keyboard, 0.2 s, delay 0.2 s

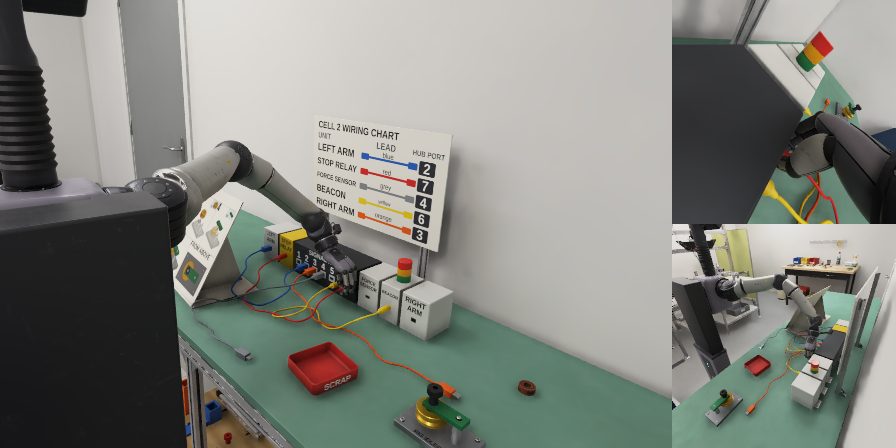R 50 539 1073, 8 99 7, 72 -1 -70, 7, tips 9 30 104, 17 51 105, 3 50 106, -11 47 102. Base. Camera 585, 1 32 95, 100 -4 0

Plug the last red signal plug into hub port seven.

> a2 f2 s4 x7
